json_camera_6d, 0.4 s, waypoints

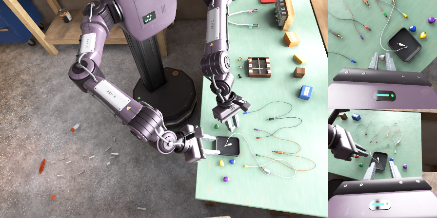R 170 126 692, 84 17 52, 14 85 -51, 40. L 273 69 796, 37 74 56, -82 54 -17, 20. Camera 783, -15 -49 -86
{"right": {"position": [0.170, 0.126, 0.692], "rotation": [0.526, -0.503, -0.686, 0.145, 0.848, -0.510], "gripper": 0.040}, "left": {"position": [0.273, 0.069, 0.796], "rotation": [0.429, 0.397, -0.811, -0.824, 0.540, -0.171], "gripper": 0.020}}

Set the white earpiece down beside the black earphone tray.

{"right": {"position": [0.170, 0.126, 0.692], "rotation": [0.526, -0.503, -0.686, 0.145, 0.848, -0.511], "gripper": 0.040}, "left": {"position": [0.275, 0.073, 0.805], "rotation": [0.428, 0.398, -0.812, -0.825, 0.540, -0.170], "gripper": 0.014}}
